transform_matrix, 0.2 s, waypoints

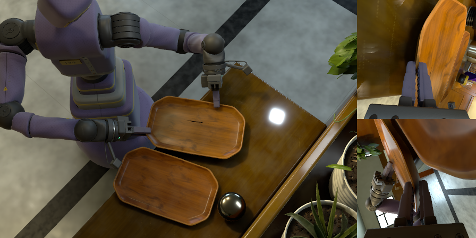R 357 204 26, -6 91 -41, 2 -41 -91, 8. L 282 425 30, 77 2 -64, 63 -19 76, 3. Camera 795 289 1161, -38 1 -92, 7 100 -2
right matrix: 0.998 0.017 -0.063 0.357 0.064 -0.410 0.910 0.204 -0.010 -0.912 -0.410 0.026; gripper: 0.008
left matrix: 0.103 0.628 0.771 0.282 0.983 -0.185 0.020 0.425 0.155 0.756 -0.636 0.030; gripper: 0.003

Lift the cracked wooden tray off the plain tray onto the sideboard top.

right matrix: 0.997 0.029 -0.067 0.355 0.073 -0.399 0.914 0.204 0.000 -0.917 -0.400 0.036; gripper: 0.000
left matrix: 0.099 0.631 0.769 0.282 0.983 -0.180 0.020 0.425 0.151 0.754 -0.639 0.041; gripper: 0.000
